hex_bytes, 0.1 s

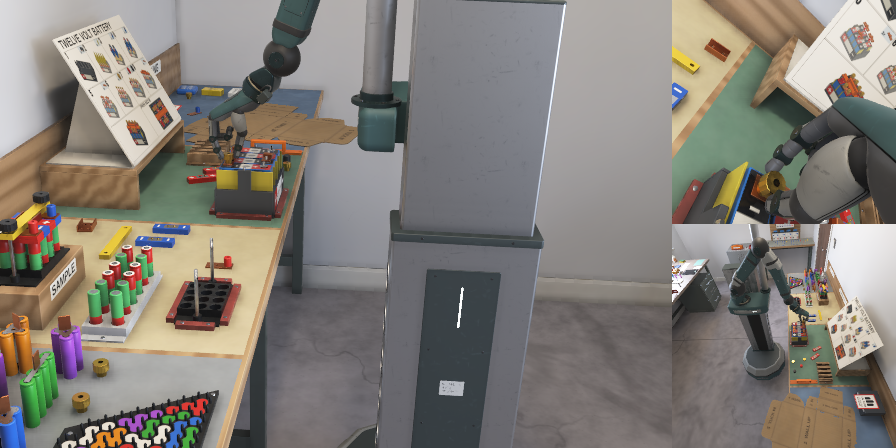R -212 478 1571, 0 100 1, -97 0 24, 5, tips 7 32 124, 22 59 126, 6 45 70. Base. Camera 1431, 1 37 93, 100 -4 0

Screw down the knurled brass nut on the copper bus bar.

800800800800800800FFF80D8017F8800800800800800800800800800
